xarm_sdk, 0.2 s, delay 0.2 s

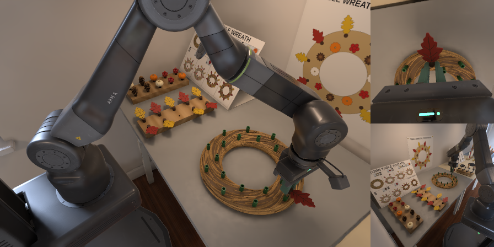R 478 -419 82, 0 0 -100, -98 20 0, 13. Base. Camera 71 -503 618, 46 58 -67, 77 -64 -3
arm.set_servo_cartesian([477.7, -418.7, 81.5, -179.9, 0.1, -101.3])
arm.set_gripper_position(100)
base.move(0.0, 0.0, 0.0)

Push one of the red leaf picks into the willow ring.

arm.set_servo_cartesian([477.6, -418.9, 69.5, -180.0, 0.1, -101.3])
arm.set_gripper_position(78)
base.move(-0.1, 0.1, 0.0)
